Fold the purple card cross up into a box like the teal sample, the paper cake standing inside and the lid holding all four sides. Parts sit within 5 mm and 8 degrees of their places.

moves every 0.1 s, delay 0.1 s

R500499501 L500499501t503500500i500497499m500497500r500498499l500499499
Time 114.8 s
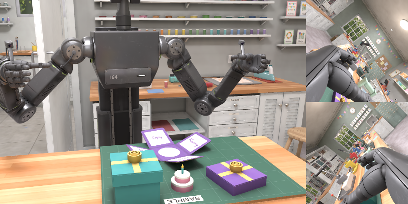C514 R426524434599493486485498401081t513490603i518589604m503590605r489590602l476588586e370576519 L577523482434484427425503567081t513510603i518411604m503411605r489410602l476412586e563586576

Lt519488500i501491496m500486496r498485493l497494496
Lt519480501i502493497m500483495r497484493l496496497
Lt515466500i502493496m500484493r497485492l496496497
Lt507463496i502494497m500484492r498486490l497496496
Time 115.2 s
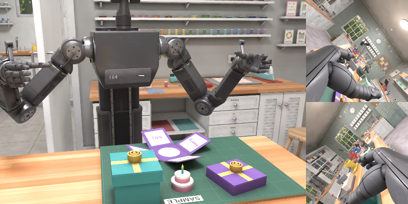C514 R426524434599493486485498401081t513490603i518589604m503590605r489590602l476588586e370576519 L577523482434484427425503567080t531491605i519404601m503394600r487394595l473408583e563586576

Lt504462489i501494496m500487492r499486489l497493494
Lt501464482i501494496m500490494r499489491l497492493
Lt499468479i501494496m501493495r499494494l497492492
Lt497476479i501494496m501494496l498495494
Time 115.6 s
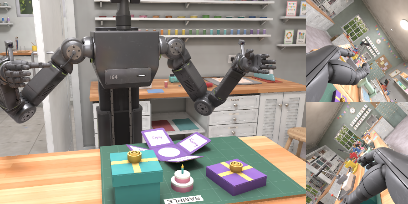C514 R426524434599493486485498401081t513490603i518589604m503590605r489590602l476588586e370576519 L577523482434484427425503567042t536444588i520400599m503379592r485379583l469399575e563586576

Lt498486483i501494496m500495497r500498498
Lt504493486i500494496m500496497r500496495
Lt508495489i500494495m500496496
Lt508496491i500494496r500498498
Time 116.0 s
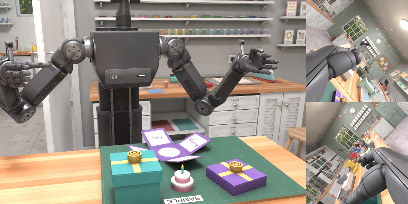C514 R426524434599493486485498401081t513490603i518589604m503590605r489590602l476588586e370576519 L577523482434484427425503567033t539429569i521394596m504373588r485378581l468397572e563586576

Lt506496492i501494495
Lt504497493i501494495
Lt502498495i501494495r500501501
Lt501498496i501494495
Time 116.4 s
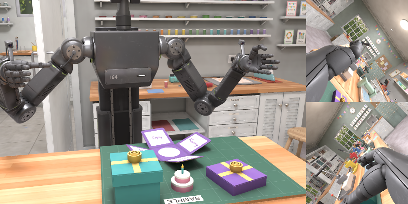C514 R426524434599493486485498401081t513490603i518589604m503590605r489590602l476588586e370576519 L577523482434484427425503567032t546425559i521389592m504371585r485377581l468397572e563586576

L500499502i500495495r500501501
Li500495495
Li500495494
L499500502
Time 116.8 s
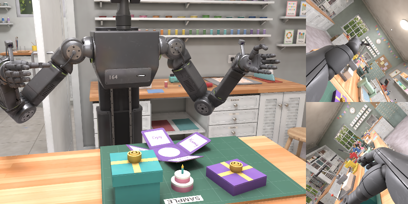C514 R426524434599493486485498401081t513490603i518589604m503590605r489590602l476588586e370576519 L577523483434484427425503567034t546424557i522383586m504371585r485378582l468397572e563586576

Li501495494
hold
Li501495494 B500502500
B498511502
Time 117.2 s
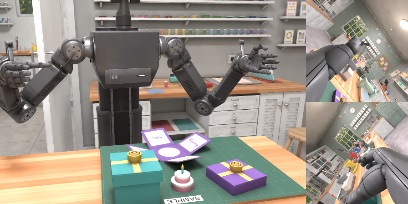C514 R426524434599493486485498401081t513490603i518589604m503590605r489590602l476588586e370576519 L577523483434484427425503566035t546424557i522380583m504371585r485378582l468397572e563586576

B495526506
Li500500499 B493539509
B492546510
B492545510
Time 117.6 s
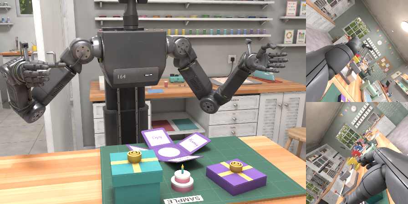C514 R443524440599494488488498401081t513490603i518589604m503590605r489590602l476588586e385575524 L593523493436484425424503565036t546423557i522380582m504371585r485378582l468397572e577586586

Li500498497 B493535508
B496519504
hold
hold
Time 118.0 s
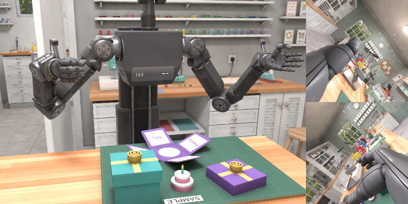C514 R455524445599494489489498401081t513490603i518589604m503590605r489590602l476588586e394576528 L604523500437484424423503564035t546423557i522380582m504371585r485378582l468397572e586586592

hold
hold
hold
hold
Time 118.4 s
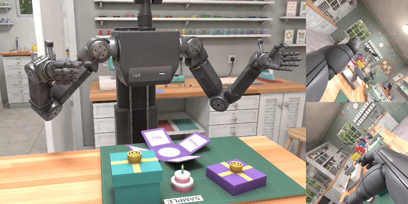C514 R453524444599493489489498401081t513490603i518589604m503590605r489590602l476588586e394576528 L602523499437484424423503564036t546423557i522380582m504371585r485378582l468397572e585586592

hold
hold
R507504498499499504500t500503501i500497501m500497500r500497500l500498501 L487503499503503495500
R517507496498498509500t500509501i500491501m500491500r500491500l500494503 L475507498505506491500
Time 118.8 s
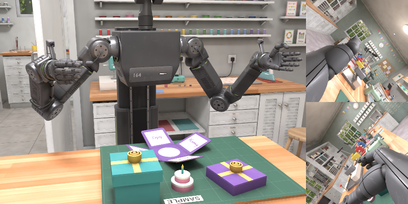C514 R454524444599494490489498401081t513490603i518588604m503589605r489589602l476587586e394575528 L602523499436486425423503564036t546423557i522380582m504371585r485378582l468397572e585586592

R526511493497496514500t500505501i500496501m500499500r500494500l500496502 L463511496508508487500
R529513491496496516500t500518503i500491502m500495501r500494500l500495502 L456514495509509485500
R531515490496496517500t500503500i500497500m500496500l500501500 L453515494510510483500
R531516490496496517500t500501499m500496499r500497500l500498501 L452515494511511483500
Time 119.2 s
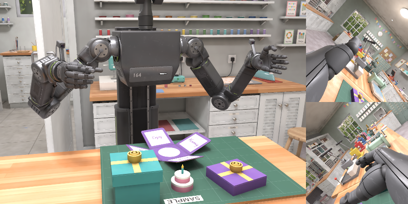C514 R464529441599512494495492400064t513504606i518579607m503582606r490581602l476582589e392571521 L587529497428505431431509572036t546423557i522380582m504371585r485378582l468397572e588584594

R532517490497496517500m500496499 L452516494511511483500
R532517490497496517500t500505500i500499500 L452516495511511483500
R533517491496496518500t501522499i500489500m500492500l500499501 L451517494511511483500
R533518491496495518500t500499500i500500499m500500501 L451518494511511482500
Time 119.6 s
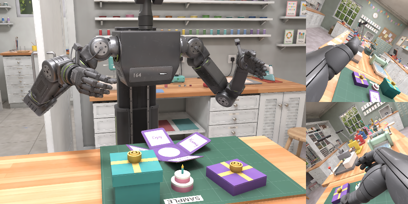C514 R475536437595532498502488401056t513508605i518575606m503577605r490580602l476581589e393565512 L570535495423529443444511582036t546423557i522379582m504371585r485378582l468397572e594579593

R533519490496495517500i500503499 L451518494510511482500
R533519490496496517500m500503500 L451519494510511482500e513488468
R533520491496496517500 L451519494510510483500e511489462
R533520491496496518500 L450519494511510483500e515480458
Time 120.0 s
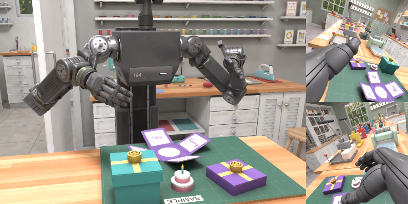C514 R487544434586550501511485402065t513501605i518578605m503578605r490580602l476580590e400563503 L553543493425551458457511590036t546423557i522379581m504371585r485378582l468397572e599575583

R533521491496496517500 L450520493511511483500e519471455
R533521491496496517500 L451521493511511483500e517466451
R534522491496495517500 L451523493510511483500e510467446
R534522491496495518500 L451523493510510482500e502468441
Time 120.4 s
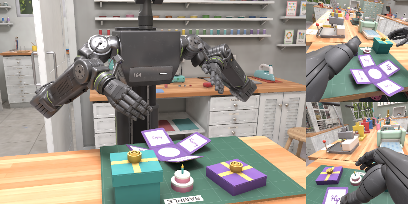C514 R497552431576565503518483403065t513501605i518578605m503578605r490580602l476580590e407563496 L537550491432568473469507595036t546423557i522379581m504371585r485378582l468397572e603568571

R534523491496496517500 L450523493510510482500e494468437
R533524491496496517500 L450523493511510482500e487466435
R533525491496496517500 L449525494511511483500e481462436
R533525491496496517500 L449525493511511483500e475456437
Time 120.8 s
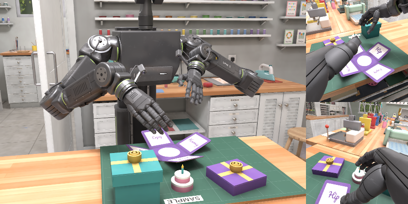C514 R510562426558581504528484405065t513501605i518578605m503578605r490580602l476580590e422561488 L518560488447585493483498599036t546423557i522379581m504371585r485378582l468397572e600554544

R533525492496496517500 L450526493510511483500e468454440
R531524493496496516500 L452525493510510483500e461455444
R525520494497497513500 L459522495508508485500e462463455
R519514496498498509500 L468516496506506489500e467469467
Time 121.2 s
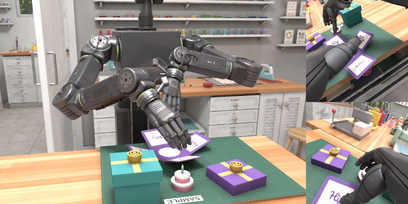C514 R520571423541591503536486408065t513501605i518578605m503578605r490580602l476580590e434560483 L502570486465593509494488599036t546423557i522379581m504371585r485378582l468397572e589539525

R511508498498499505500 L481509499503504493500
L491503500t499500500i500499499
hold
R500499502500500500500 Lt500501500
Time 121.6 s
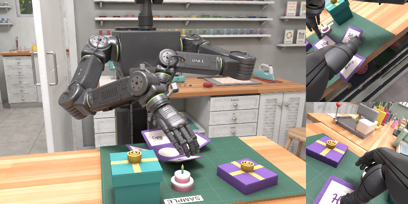C514 R523573422537593501537487408065t513501605i518578605m503578605r490580602l476580590e437559482 L497572485472595513497485599036t545423557i522378580m504371585r485378582l468397572e583534520

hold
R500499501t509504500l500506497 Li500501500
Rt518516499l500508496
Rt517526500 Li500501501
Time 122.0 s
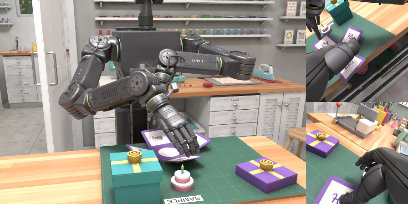C514 R523573422537593502537487408060t521505605i518578605m503578605r490580602l476585587e437559482 L497572485471595513497485599036t546424557i522379581m504371585r485378582l468397572e583534520

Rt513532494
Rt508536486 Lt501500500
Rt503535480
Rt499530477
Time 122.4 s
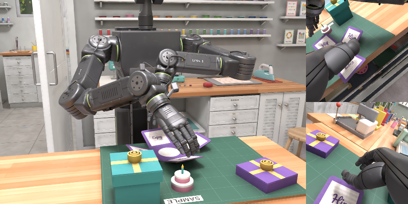C514 R523573422537593502537487408024t535542597i518578605m503578605r490580602l476588586e437559482 L497572485471595513497485599036t546424557i522379581m504371585r485378582l468397572e583534520

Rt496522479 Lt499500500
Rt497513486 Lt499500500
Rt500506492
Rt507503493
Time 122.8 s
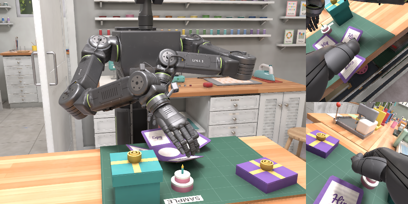C514 R523573422537593502537487408000t533569573i518578605m503578605r490580602l476588586e437559482 L497572485471595513497485599036t546424557i522379581m504371585r485378582l468397572e583534520

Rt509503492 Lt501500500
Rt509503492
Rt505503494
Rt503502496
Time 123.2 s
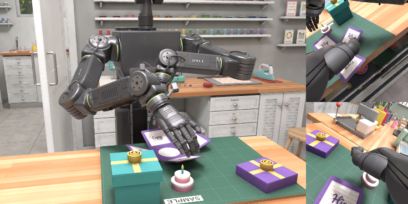C514 R523573422537593502537487408000t544573563i518578605m503578605r490580602l476588585e437559482 L497572485471595513497485599036t547424557i522379581m504371585r485378582l468397572e583534520

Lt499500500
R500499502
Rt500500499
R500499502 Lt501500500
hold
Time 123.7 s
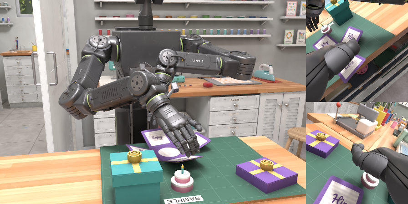C514 R523573423537593502537487408000t545574561i518578605m503578605r490580602l476588585e437559482 L497572485471595513497485599036t546424557i522379581m504371585r485378582l468397572e583534520

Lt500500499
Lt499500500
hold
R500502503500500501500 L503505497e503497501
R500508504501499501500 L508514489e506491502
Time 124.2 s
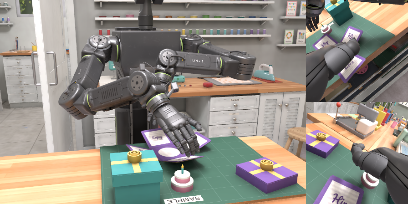C514 R523573423537593502537487408000t545574561i518578605m503578605r490580602l476588585e437559482 L498573485471595513497485599036t546424557i522379581m504371585r485378582l468397572e583534520

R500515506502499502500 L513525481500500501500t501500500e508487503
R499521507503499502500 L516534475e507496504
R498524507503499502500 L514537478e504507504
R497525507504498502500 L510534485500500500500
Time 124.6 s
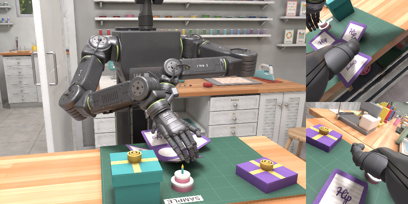C514 R522580425535594505539491408000t545574561i518578605m503578605r490580602l476588585e436561484 L502583477471595514497485599036t546424557i522379581m504371585r485378582l468397572e586533521

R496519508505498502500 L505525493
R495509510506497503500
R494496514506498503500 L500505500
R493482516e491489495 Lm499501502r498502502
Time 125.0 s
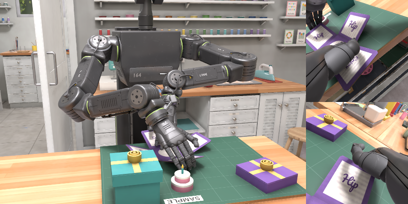C514 R521585427532594511541497409000t545574561i518578605m503578605r490579602l476588585e436562484 L503589476471595513497486599036t547424557i522379581m505371585r486377581l468397572e586535522

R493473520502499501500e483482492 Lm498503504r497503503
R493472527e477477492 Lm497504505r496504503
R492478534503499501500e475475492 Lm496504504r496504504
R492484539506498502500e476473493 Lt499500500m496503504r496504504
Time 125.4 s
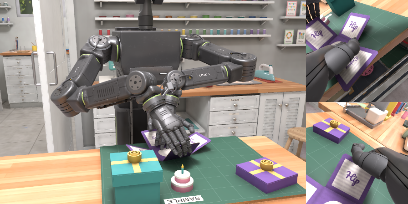C514 R518576435531594513542499409000t545574561i518580605m503578605r490579602l476588585e430557482 L503589475471595511497487599036t547424557i522379581m504371586r485379582l468397572e586536522

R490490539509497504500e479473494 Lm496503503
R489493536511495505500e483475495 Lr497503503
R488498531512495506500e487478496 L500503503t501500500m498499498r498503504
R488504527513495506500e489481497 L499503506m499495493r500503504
